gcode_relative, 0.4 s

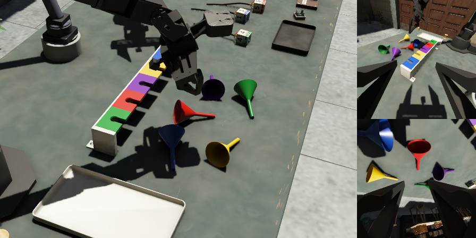R 402 -185 119, 32 32 -89, -45 88 15, 40. L 226 90 169, 38 -85 -37, -90 -43 7, 66. Camera 552 -898 650, -19 73 -65, 96 27 3

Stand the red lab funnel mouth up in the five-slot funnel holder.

T1 G91 G1 X11.5 Y24.3 Z-46.4 A-2.1 B4.7 C-2.0 S36.5
